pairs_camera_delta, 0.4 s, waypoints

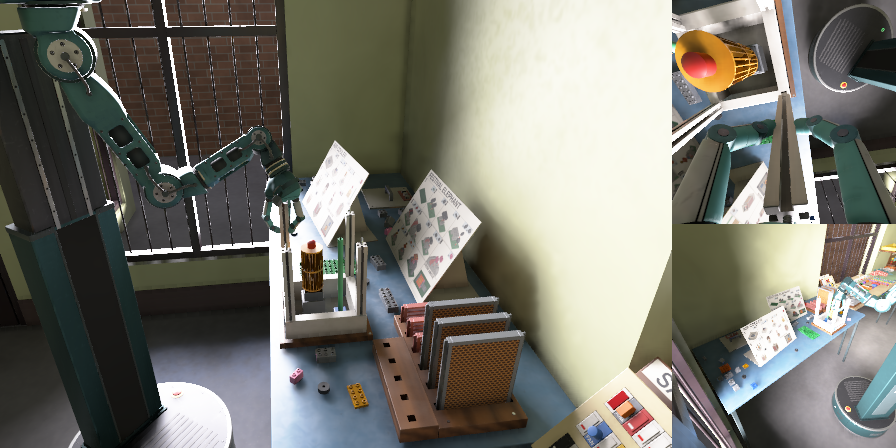R -138 8 1254, 0 89 46, -83 -26 49, 20, tips 0 -19 151, 18 10 151, -14 8 151. Base. Camera 1565, -1 -90 -44

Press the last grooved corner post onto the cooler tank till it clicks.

position x=+1 y=+4 z=+4 rotation rx=+0.0 ry=-2.0 rz=-1.0 grip=-15 thumb thumb_x=+2 thumb_y=+22 thumb_z=-12 index index_x=-28 index_y=-23 index_z=-24 middle middle_x=+19 middle_y=-8 middle_z=-11 | base forward=+0 left=+0 turn_left=+0.0
